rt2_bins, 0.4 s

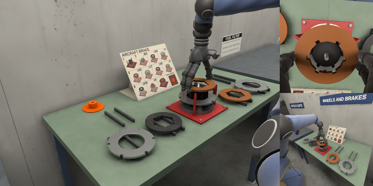R 338 -683 132, 0 1 -100, 50 86 1, 145, tips 0 -84 176, 15 83 177, -15 84 177. Base. Camera 244 291 513, 34 -85 -41, -94 -35 -4

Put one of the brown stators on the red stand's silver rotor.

0 127 128 125 128 129 128 37 128 128 128 128 128 128 128 128 128 128 128 128
